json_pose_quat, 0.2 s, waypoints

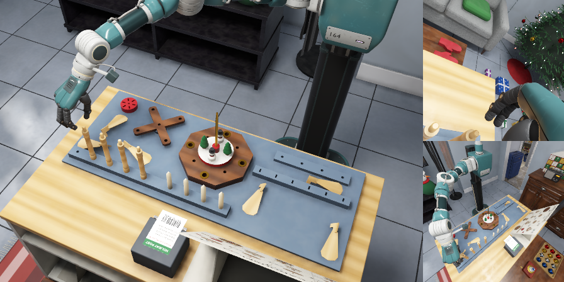R 655 -611 1002, -1 -1 -100, 94 -35 0, 32, tips 15 23 125, 24 70 126, 7 70 126, -9 40 66, -22 39 60. Base. Camera 1282 65 1948, -58 -25 -78, -40 92 1
{"arm": {"position": [0.655, -0.611, 1.002], "rotation": [0.002, 0.820, 0.572, -0.006], "gripper": 0.032, "thumb": [0.015, 0.023, 0.125], "index": [0.024, 0.070, 0.126], "middle": [0.007, 0.070, 0.126], "ring": [-0.009, 0.040, 0.066], "little": [-0.022, 0.039, 0.060]}, "base": [0.000, 0.000, 0.000]}

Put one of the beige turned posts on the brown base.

{"arm": {"position": [0.656, -0.603, 0.982], "rotation": [0.003, 0.821, 0.571, -0.006], "index": [0.024, 0.070, 0.125], "middle": [0.007, 0.070, 0.125], "ring": [-0.009, 0.040, 0.065]}}
